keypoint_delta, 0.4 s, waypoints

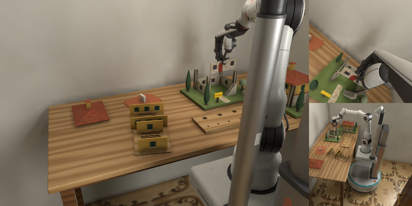R 335 410 1246, 1 100 6, -40 -5 91, 0, tips 21 56 177, 34 76 179, 9 77 178, -14 61 80, -31 57 75. Base. Camera 621, -1 46 89, 100 3 0

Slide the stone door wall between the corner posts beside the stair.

R503509496495500504496499505t502515495i498491497m499493497r500500499l501501500 B500500500
